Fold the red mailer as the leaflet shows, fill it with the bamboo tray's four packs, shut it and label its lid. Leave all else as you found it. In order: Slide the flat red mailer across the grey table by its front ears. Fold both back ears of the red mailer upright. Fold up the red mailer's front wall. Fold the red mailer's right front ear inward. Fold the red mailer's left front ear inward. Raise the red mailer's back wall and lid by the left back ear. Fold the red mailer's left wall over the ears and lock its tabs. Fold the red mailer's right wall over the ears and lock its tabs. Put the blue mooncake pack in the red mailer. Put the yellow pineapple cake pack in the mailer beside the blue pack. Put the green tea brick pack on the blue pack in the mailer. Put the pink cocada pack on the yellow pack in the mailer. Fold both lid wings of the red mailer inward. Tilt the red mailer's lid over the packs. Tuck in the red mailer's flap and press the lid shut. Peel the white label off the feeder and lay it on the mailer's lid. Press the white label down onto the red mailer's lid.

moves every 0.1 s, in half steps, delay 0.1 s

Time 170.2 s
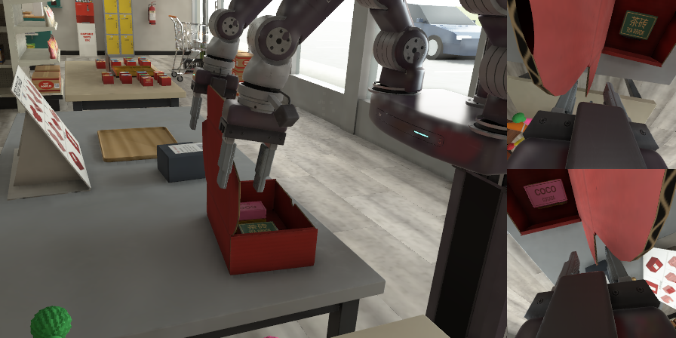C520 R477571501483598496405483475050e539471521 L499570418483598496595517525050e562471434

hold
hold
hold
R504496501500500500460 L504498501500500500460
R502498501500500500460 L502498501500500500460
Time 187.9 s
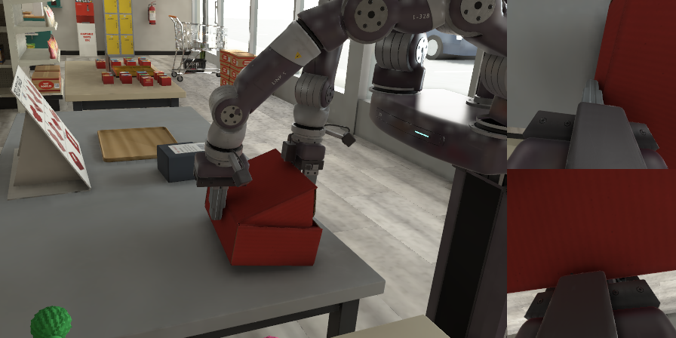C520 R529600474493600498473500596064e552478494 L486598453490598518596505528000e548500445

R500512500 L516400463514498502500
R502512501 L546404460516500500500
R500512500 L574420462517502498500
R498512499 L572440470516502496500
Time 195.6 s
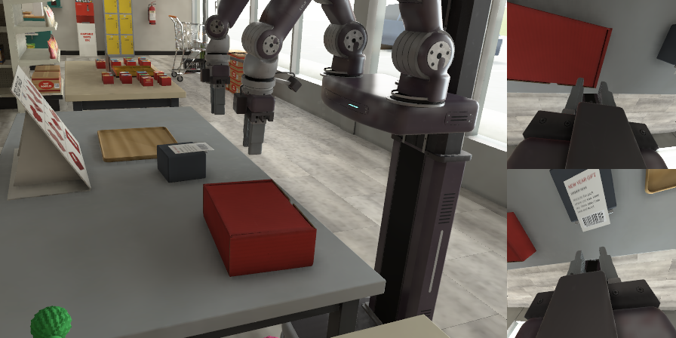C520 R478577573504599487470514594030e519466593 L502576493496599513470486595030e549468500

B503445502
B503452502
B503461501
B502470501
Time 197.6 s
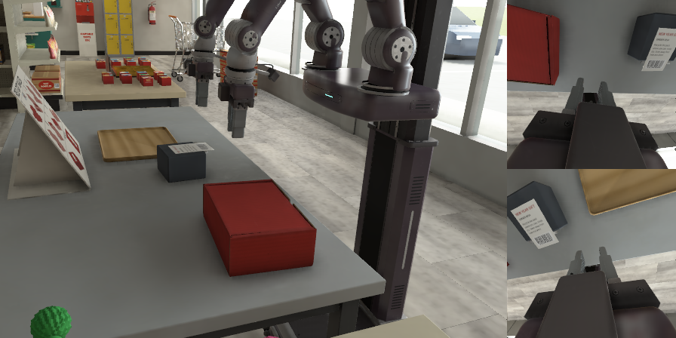C520 R461580601493600493474504597030e508468617 L494576516496599513470486594030e541468525

R407514541506516543500
R398508528498514549500e474520509 Le498504499
R398502506485510552500e472524510
R407498475469502549500e469526512 Le500504500
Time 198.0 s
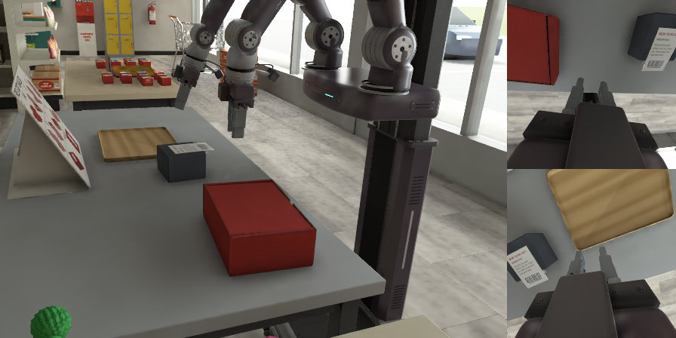C520 R441583607461592494484500599030e503472619 L494576516496599513470486594030e541468525

R428492446453494540500e471532514
R456488422440484526500e470534518 Le500504500
R491488403435474510500e470538518
R526490399435466493500
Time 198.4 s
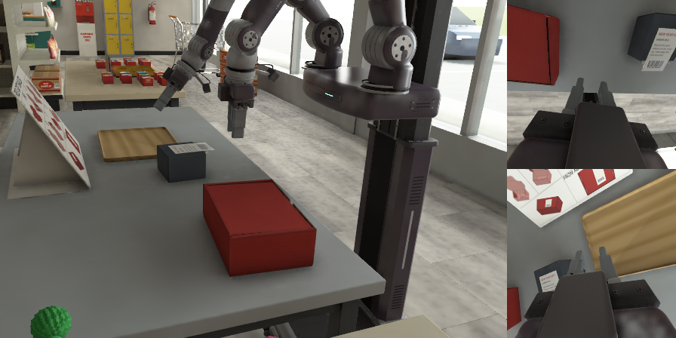C520 R430582592447573457473533590030e497479622 L494576517496599513470486594030e542469525

R554494408439460480500
R578500425447456468500
R594502449458454458500
R602504472468454453500
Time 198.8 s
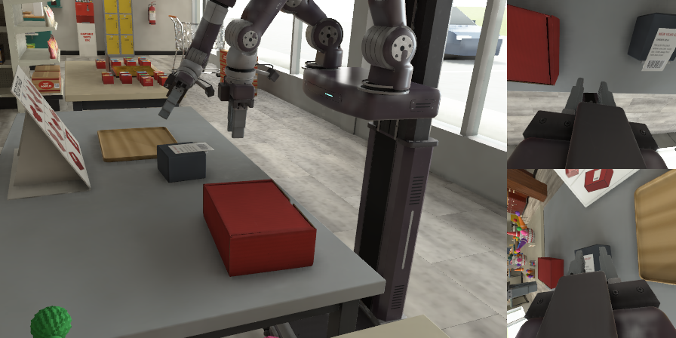C520 R445581576479558421462569561030e490487625 L494576516496599513470486594030e542469525

R600506492479458452500
R594506507488464455500
R581506515493468460500
R563504519497474468500
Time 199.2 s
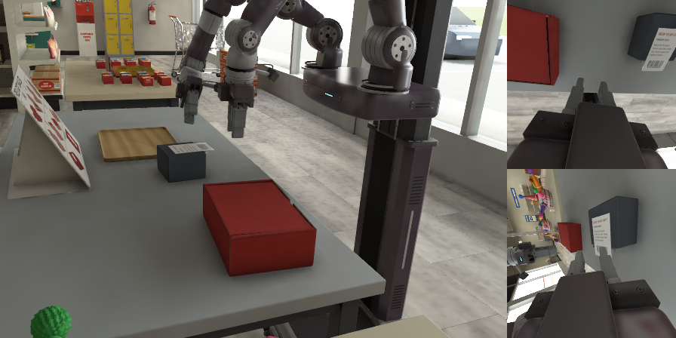C520 R463583576518549415474586544030e487493628 L494576517496599513470486594030e542469525

R544502515500482477500
R524500509501490488500
R510498503
hold
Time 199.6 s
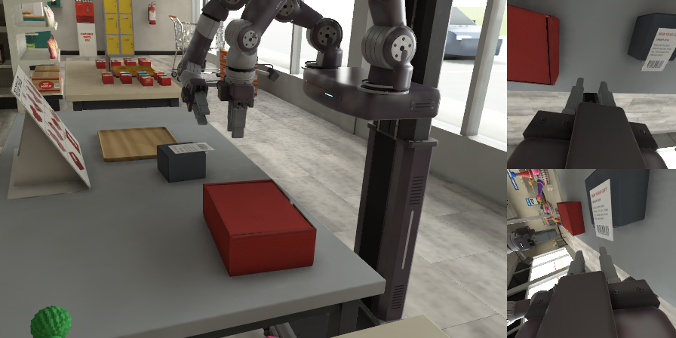C520 R469583578530547417479588543030e486496628 L494576517496599513470486594030e542469525

hold
R502510501493500496500
R502524499484500491500
R504542499472500488500
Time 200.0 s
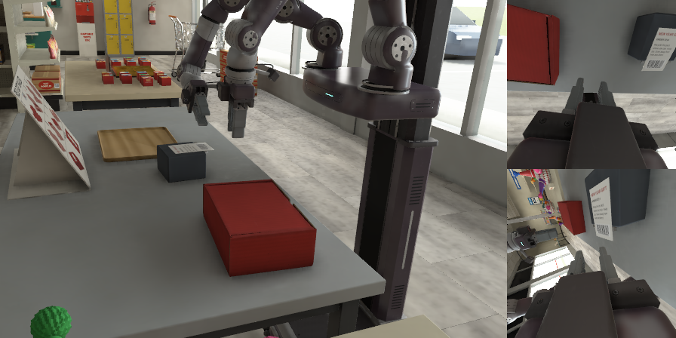C520 R469586578532542415482591538030e484501629 L494576516496599513470486594030e542469525

R502552499467500484500
R504556499463500483500
R506552493465500484500
R514538481478500489500
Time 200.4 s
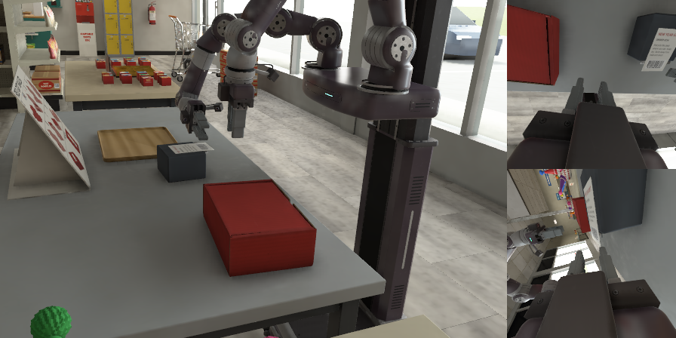C520 R469596578536519408492598517030e481520631 L494576517496599513470486594030e542469525

R516520465488500497500
R519508458
R518504459
R511500476
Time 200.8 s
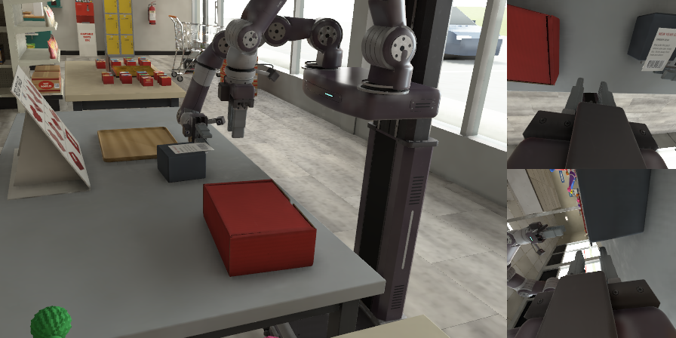C520 R473600570536510407495599509030e482532626 L494576516496599513470486594030e542469525

hold
R502498501
hold
R502498501500500500470 L502498501500500500470
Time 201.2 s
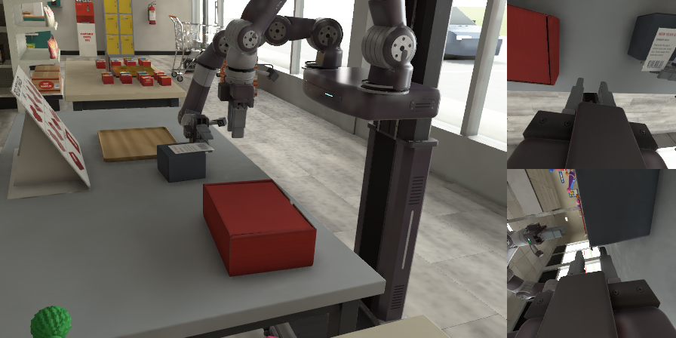C520 R473600569536510407495599509030e482532625 L494576517496599513470486594030e542469525

hold
hold
hold
R502498501501500496500
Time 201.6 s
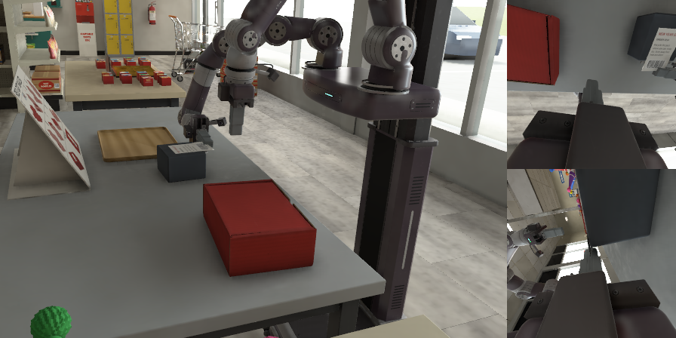C520 R473600569536510407495599509000e482532626 L494576517496599513470486594000e542469525

R500494500511500476500
R501490498521502456500
R499488498528500448500
R497486497525500451500
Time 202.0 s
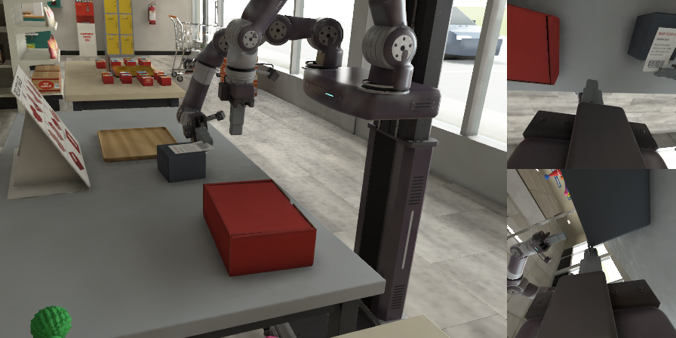C520 R473598569539511409520596520000e481530625 L494576517496599513470486594000e542469525

R493480496518500468500
R489472495
R486460492
R490454493499500502500
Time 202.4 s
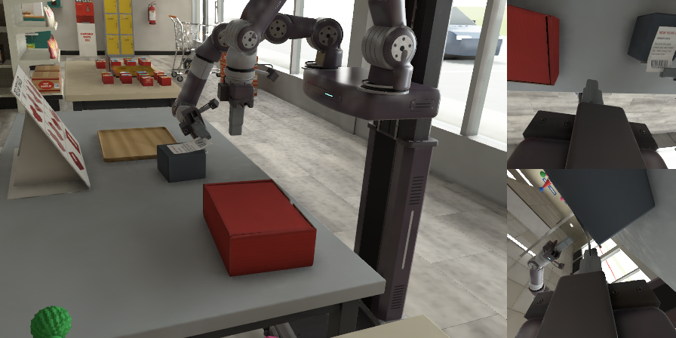C520 R471592567541513410533590528000e481525624 L494576517496599513470486594000e542469525

R493446496497500510500
R495440496492500521500
R502440501485500537500
R509444505480498548500
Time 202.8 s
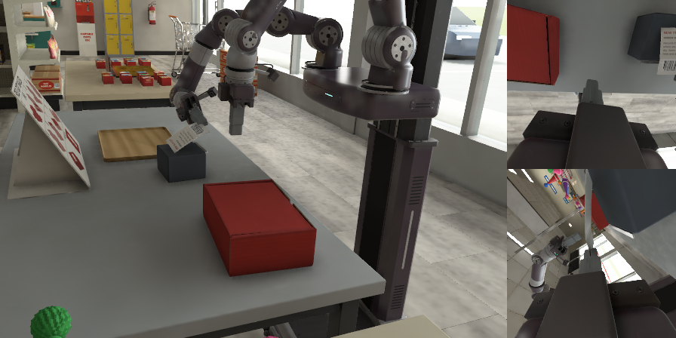C520 R469581567538514409519596522000e482513624 L494576517496599513470486594000e542469525

R511456505481498544500
R514468502488498534500 L500498500
R528478490498500520500 L487498496500506500500
R546484472507500510500 L473496492502514501500
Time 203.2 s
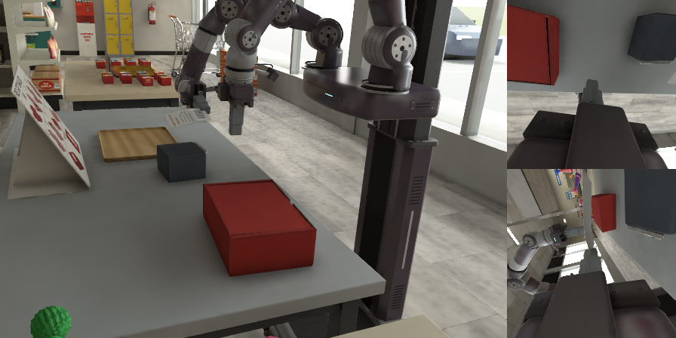C520 R473574567535515408494599514000e484503624 L493576516496599513471486595000e541469525

R569486449518504509500 L466496488502518501500
R579490436528512512500 L464496487502518501500
R559506442537524515500 L466496488501516502500
R524520453542536514500 L467496490501516502500
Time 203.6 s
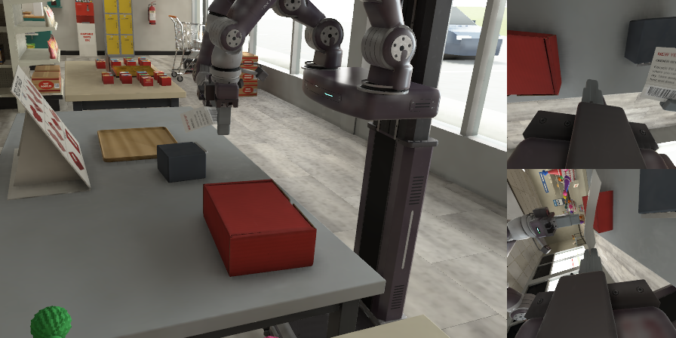C520 R486573555524535410488594533000e493487614 L485575514498599515484485597000e536473523

R479520456531548507500 L465496490502516501500
R455512447516556501500 L464496489502516501500
R482504426506546500500 L464498489500516500500
R525498407500530500500 L465496490499518502500
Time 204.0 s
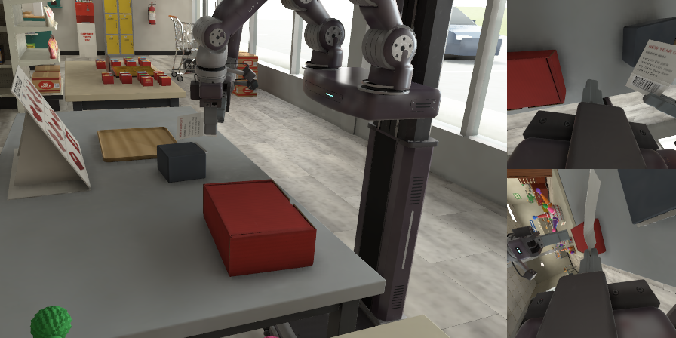C520 R481576543493550414500587550000e502480602 L477575511500599516495484599000e530478521

R546496415500516500500 L467494490501518502500
R541496439 L469494491502516501500
R524496469498502501500 L478498496
hold
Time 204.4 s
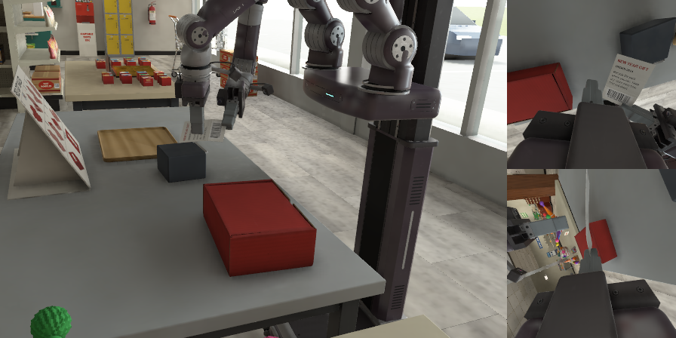C520 R489576530486550415503586551000e510480592 L471574509502598517506482598000e526481519

R502498501 L499498504499500502500
hold
hold
hold
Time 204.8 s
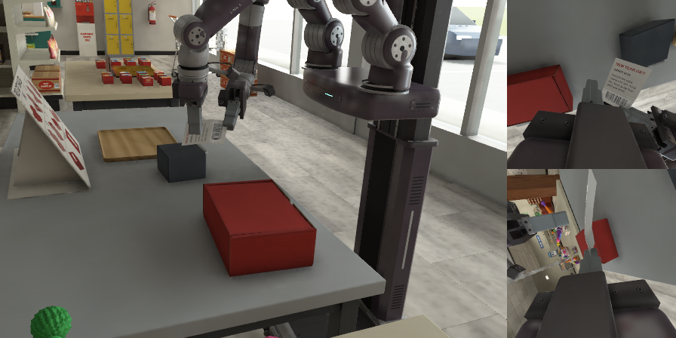C520 R489576530486550414503587550000e510480591 L471574509501598517506483598000e525481519

hold
R499498502
R499498502
R499498502
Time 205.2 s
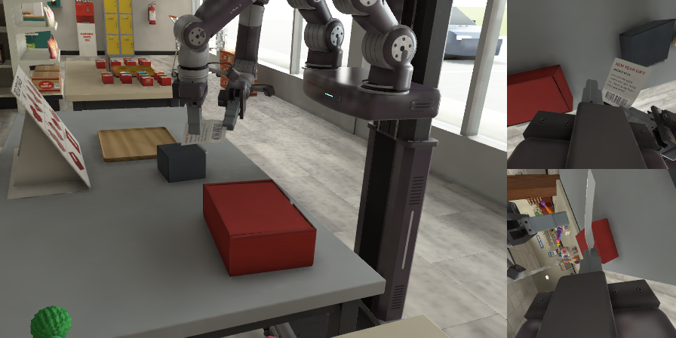C520 R489576529486549414503587550000e510480591 L471574509501598517506483598000e525481519

hold
hold
B500501501
B502504509
B505511525
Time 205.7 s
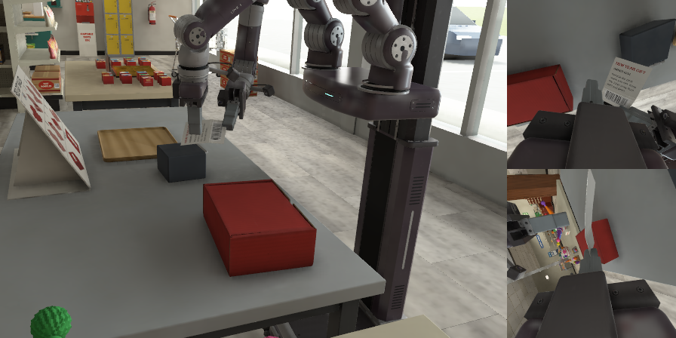C520 R489576528487549414503587549000e510480589 L471574508501599517505483598000e526481518

B507519542
B509526556
B511529564
B512531568
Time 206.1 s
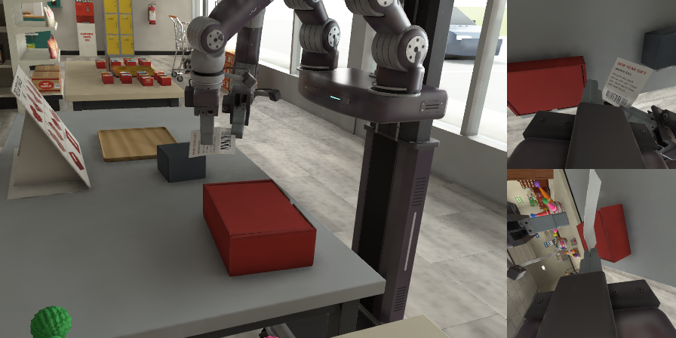C520 R499576503500549413495587549000e511480567 L485575481498598517490483598000e537481499

B511529565
B509526557
B507520545
B505513528
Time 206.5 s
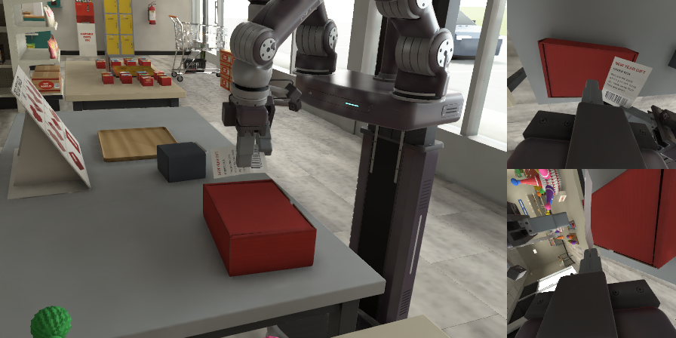C520 R515576477514550414487587548000e515480543 L504575453495598517474482595000e552481480

hold
hold
hold
hold
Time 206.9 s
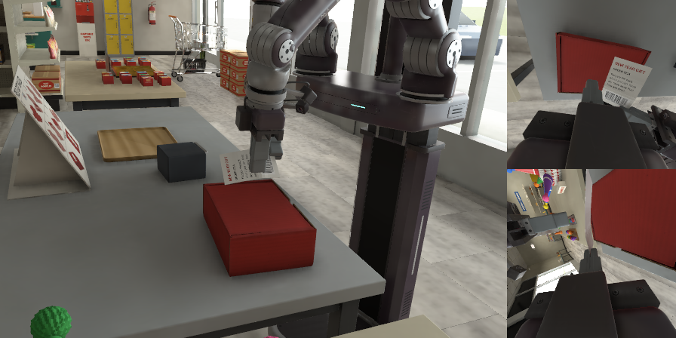C520 R516576476516549414486587547000e516480540 L506574451495599517472483595000e554481478

hold
hold
hold
hold
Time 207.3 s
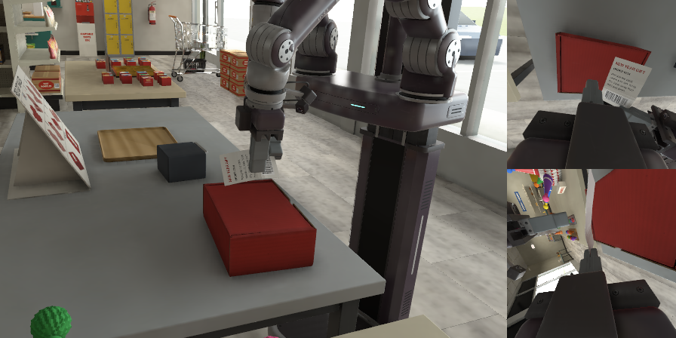C520 R516576475516550415486587548000e516480540 L507574450495598517472483594000e554481478

R502512504 L499510512
R506530502 L497522518
R509550502 L496528519
R509560502 L497528518
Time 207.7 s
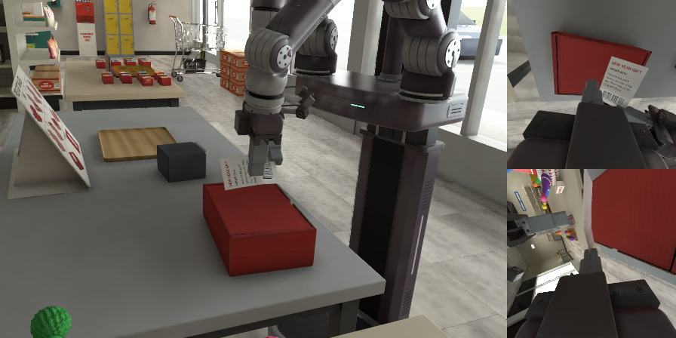C520 R517582475516549415486587548000e515486538 L506578453495598517472483595000e553482478

R509556502 L497528520
R506544502 L497528520
R502532504 L497526520
R502526504 L499524519
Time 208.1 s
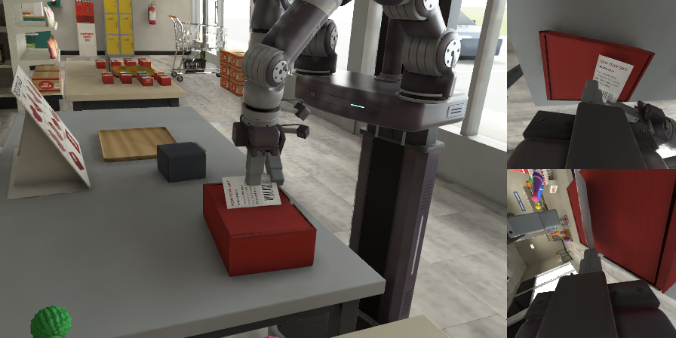C520 R518593475516549415486587548000e514495534 L505585456495598517472483595000e551485479

R500516503 L498514513
L501504506
hold
hold
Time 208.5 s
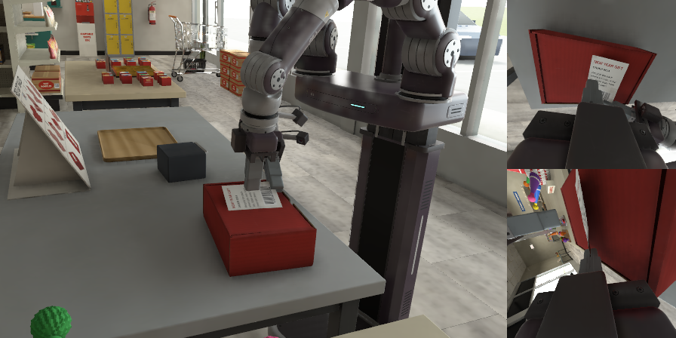C520 R518595475516549415486587548000e513497533 L505587458495598517472483595000e550486480

L500498503
hold
hold
L500498503
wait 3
L493520530
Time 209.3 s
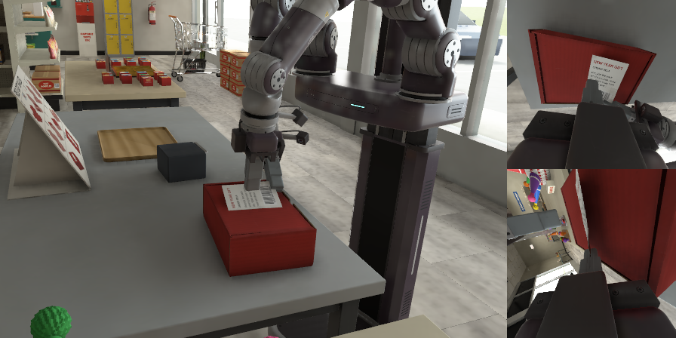C520 R518595475516549415486587548000e513497533 L505587458495598517472483595000e550486480

L487542555
L490550547
L496542522
L500530507
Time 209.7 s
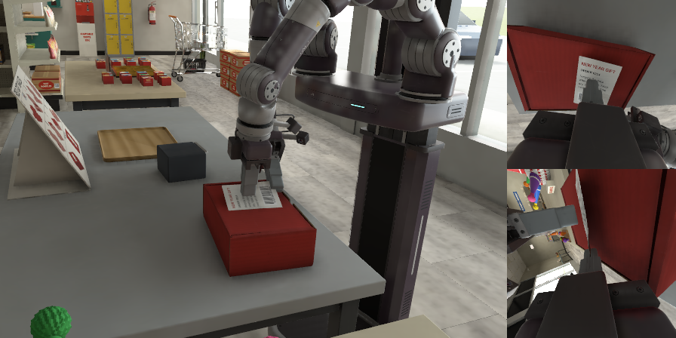C520 R518595475516549415486587548000e513497533 L503595466496599517472483595000e546490482

L502518501
L502514501
L500514500
hold
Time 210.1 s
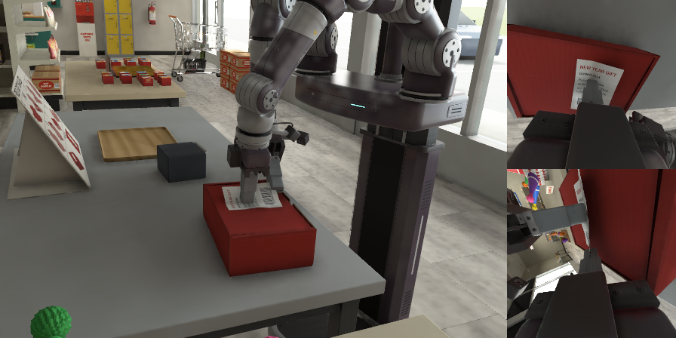C520 R518596476516550415487586549001e513498533 L503597466496598517473482594000e546492482

hold
R502494501499500502515
hold
hold
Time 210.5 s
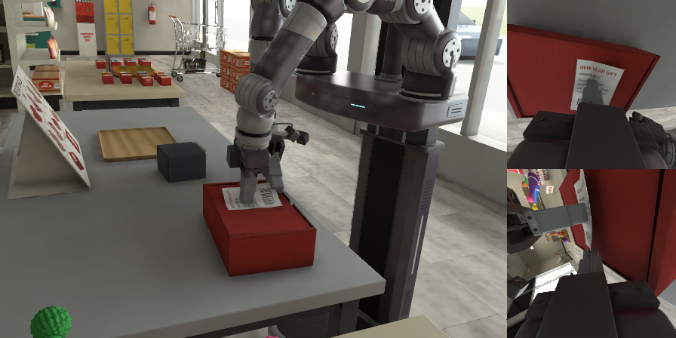C520 R518595475516550415487587548015e513497533 L503598466496598517472482594000e546492482

hold
R499500504
R497492515
R495484526
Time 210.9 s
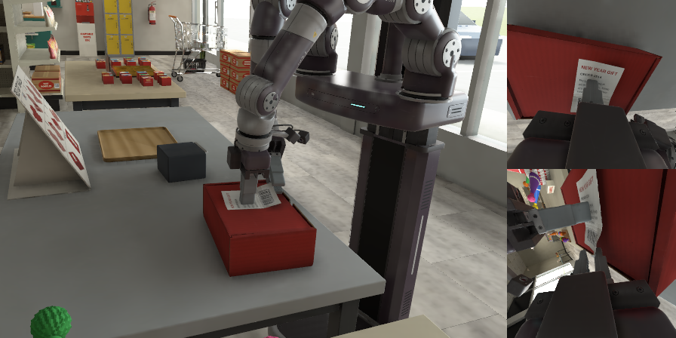C520 R518595476516550415486587548016e513496534 L503598466495598517473483595000e546492482

R495480534
R494478535
R491466543
R491454550
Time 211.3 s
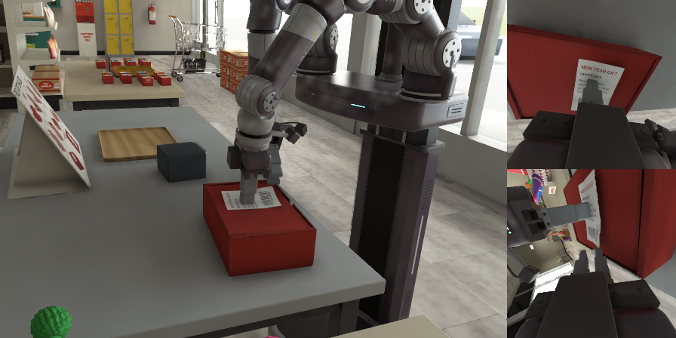C520 R517591482516550415486587548016e511493537 L503598466495599517473483595000e546492482

R492456544
R495466534 L502502501
R497482518 L502492501
L502482501
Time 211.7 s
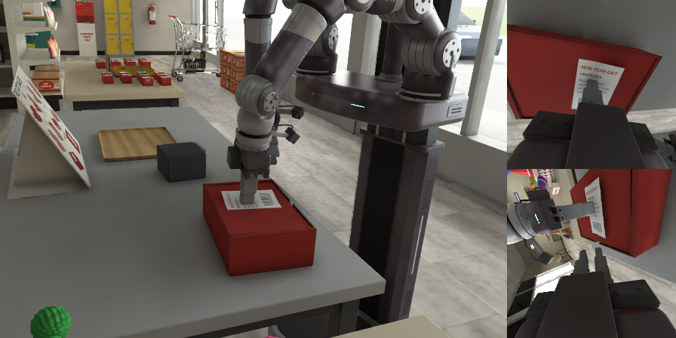C520 R515582491516550415486587548016e509484545 L503598466495599516472483595000e546492482

L502482501
hold
hold
hold
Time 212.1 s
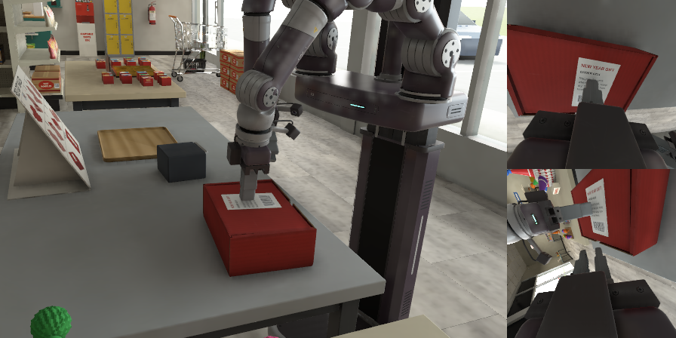C520 R515582491516550415486587548016e509484545 L503596466495599517472483595000e546490483

L500498500
hold
R501490508 L496496502491500498540
R499476522 L484492505479500495500
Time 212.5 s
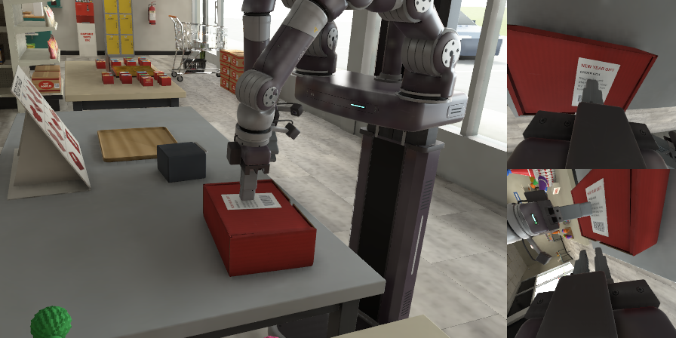C520 R515582491516550415486587548016e509483545 L502596466495599516472483595000e546490483

R495464531 L474494505476500492500
R495462534e505466541 L470506503479500495500
R495462531e508468540 L477516501487500498500
R496462529e504468538 L490518500
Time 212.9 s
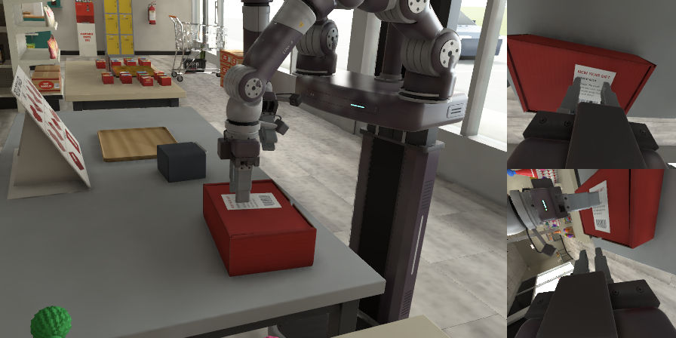C520 R514575497516550415486587548016e509476553 L497597466500600501472499596040e542493489

R498468523e501474526 L506502502
R501486513e499488512 L522484507500500500500
L542476514
L566486519
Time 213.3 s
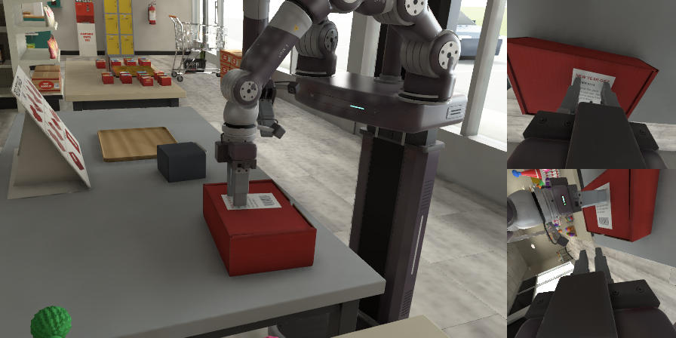C520 R513570501516550415486587548016e510472557 L498597467500600500472500596040e543491489

L575500520
L569512521
L548516516
L522518507
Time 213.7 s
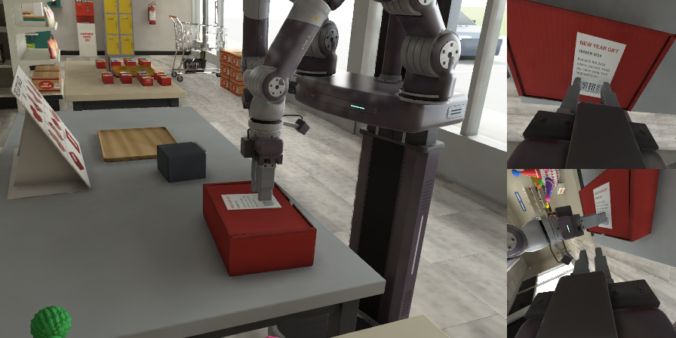C520 R514570501516550415486587548016e509472557 L513597471499600500472500596040e549483490

L506514502
hold
hold
hold
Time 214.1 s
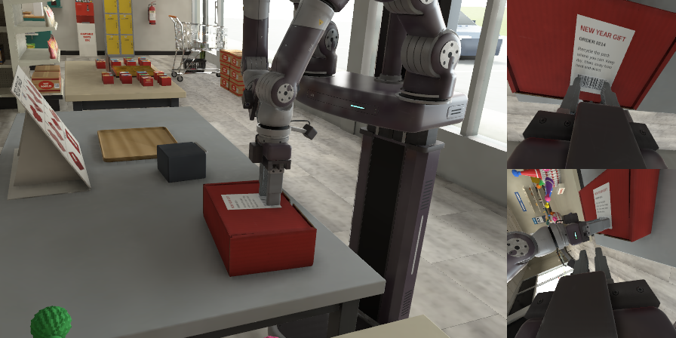C520 R513570501516550415486587548016e509472556 L515599472500600500472500596040e549484490

L507464498500496500500
L518430493500490500500
L537418483500476500500
L558428475500464500500
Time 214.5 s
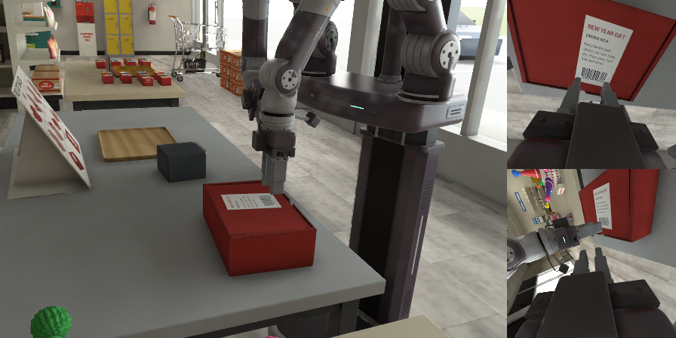C520 R513570501516550415486587548016e509472557 L518588470499600500464500593040e555475491

L569436471501458498500
L566442471501460498500
L541462481500474497500
L518484493
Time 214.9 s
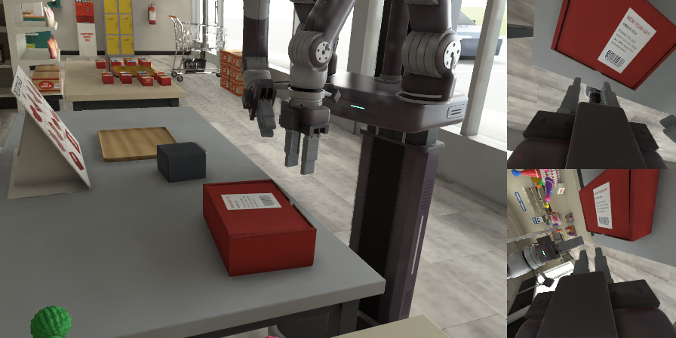C520 R514570501516550415486587548016e509472557 L530577464499600500442500581040e566466491

hold
L500498503500500500500
hold
hold
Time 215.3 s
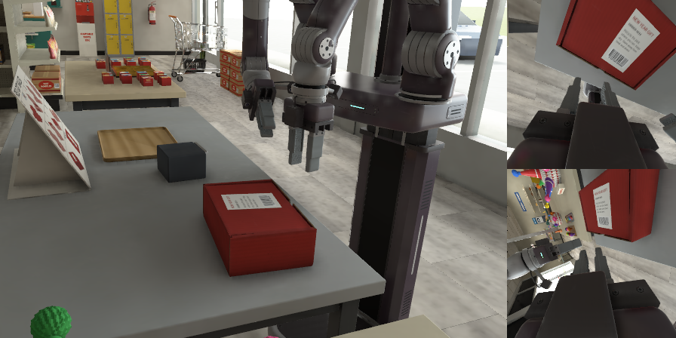C520 R513570501516550415486587548016e509472557 L530577464500600500441500581040e566466491

hold
hold
L501498498
R502498501
hold
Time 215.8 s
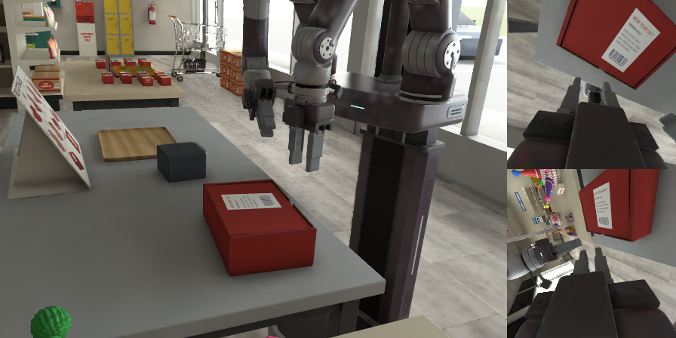C520 R513570501516550415486587548016e509472557 L530577464500600500441500581040e566466491

hold
R497474525499500502540 L550476499500500500520
R492448548499500502540 L600456499
R493434560500500500536 L625444502499498502500
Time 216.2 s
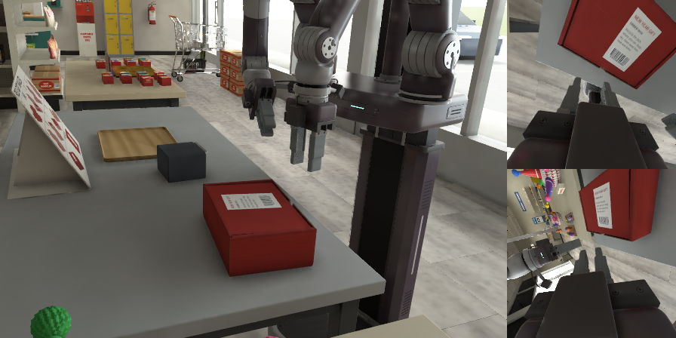C520 R512567504516550415486587548039e510468562 L537574463500600500441500581056e573461492

R496440556 L616448504
R497464535 L573468502
R497486510 L526488499
hold
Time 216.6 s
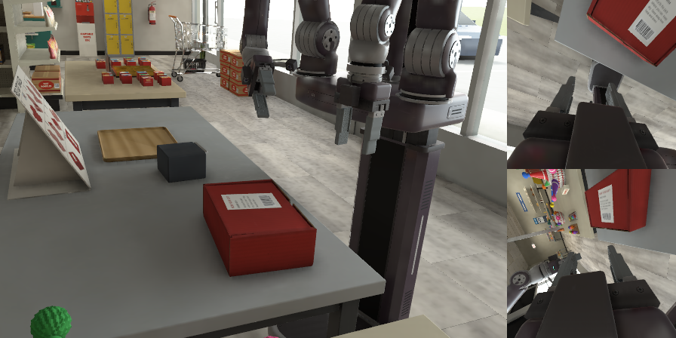C520 R512557513516550415486587548060e513460571 L556566464498600499440499580060e585455497

R497500498 L498500499
hold
hold
hold
